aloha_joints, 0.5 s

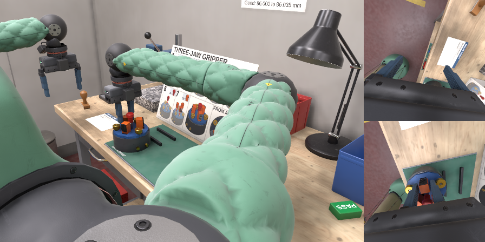R joints 87 -10 -87 80 -94 93 13, 638 398 92, 1 -1 -100, 98 -22 1, 30. L joints 76 92 -68 116 93 -96 -77, 564 628 169, 1 0 -100, 98 -19 1, 105. Torso joints 664. Camera 11 -320 508, 72 55 -41, 61 -80 0
[1.330, 1.613, -1.193, 2.021, 1.627, -1.680, -1.345, 0.95, 1.518, -0.183, -1.524, 1.400, -1.646, 1.618, 0.232, 0.27, 0.664]

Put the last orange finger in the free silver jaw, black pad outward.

[1.330, 1.613, -1.193, 2.021, 1.627, -1.680, -1.344, 0.95, 1.541, -0.182, -1.504, 1.403, -1.627, 1.636, 0.235, 0.27, 0.664]
